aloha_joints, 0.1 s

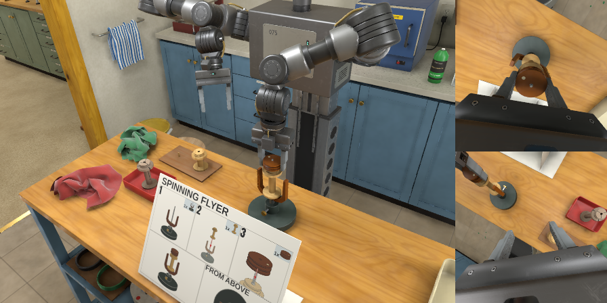R joints 117 22 -95 123 -67 1 -28, 479 -55 1159, 31 29 -91, 69 -72 0, 72. L joints 120 22 -126 103 -61 22 0, 532 199 1074, 0 0 -100, -20 98 0, 55. Torso joints 798. Camera 1250 666 1736, -61 -54 -58, -63 77 -6
[2.096, 0.378, -2.201, 1.799, -1.056, 0.380, -0.001, 0.50, 2.034, 0.379, -1.664, 2.155, -1.174, 0.020, -0.494, 0.66, 0.798]

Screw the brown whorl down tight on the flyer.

[2.099, 0.376, -2.207, 1.802, -1.049, 0.381, -0.494, 0.41, 2.034, 0.380, -1.663, 2.156, -1.174, 0.020, -0.493, 0.66, 0.798]
